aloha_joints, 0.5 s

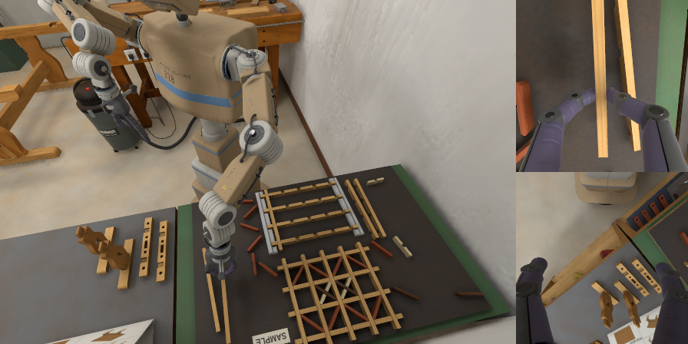R joints 132 -7 -110 90 -65 41 98, 346 -24 338, 0 0 -100, 0 100 0, 126, tips 0 -74 146, 0 74 147. L joints 83 42 -110 57 -51 1 -116, 520 462 77, 26 6 -96, 69 -71 15, 5, tips 0 10 145, 0 -12 146. Torso joints 580. Base. Camera 609 697 881, -50 -36 -79, -54 84 -4
[1.443, 0.740, -1.928, 0.996, -0.898, 0.011, -2.030, 0.04, 0.000, 0.010, 0.145, 0.000, -0.012, 0.146, 2.295, -0.115, -1.920, 1.564, -1.128, 0.712, 1.714, 1.00, 0.000, -0.074, 0.146, 0.000, 0.074, 0.147, 0.580, 0.000, 0.000, 0.000]

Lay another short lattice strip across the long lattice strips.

[1.547, 1.054, -1.963, 1.561, -0.984, -0.196, -1.871, 0.00, 0.000, -0.016, 0.128, 0.000, 0.029, 0.118, 2.295, -0.114, -1.920, 1.564, -1.128, 0.711, 1.714, 1.00, 0.000, -0.074, 0.146, 0.000, 0.074, 0.147, 0.580, 0.000, 0.000, 0.000]
